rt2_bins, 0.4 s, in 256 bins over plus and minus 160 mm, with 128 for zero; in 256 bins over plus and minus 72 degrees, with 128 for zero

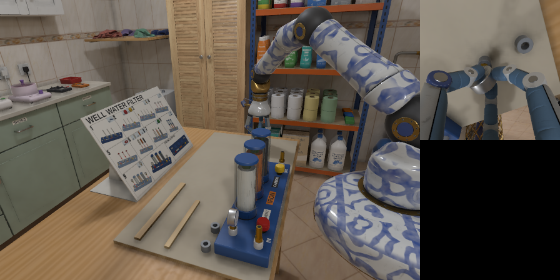R 462 -395 868, 0 0 -100, -86 -51 0, 12, tips 0 -16 146, 10 5 144, -12 9 145. Base. Camera 259 619 1308, 35 -84 -41, -93 -37 -4

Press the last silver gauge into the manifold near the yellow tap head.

0 128 128 148 128 128 128 255 128 128 128 128 128 128 128 127 128 128 128 128
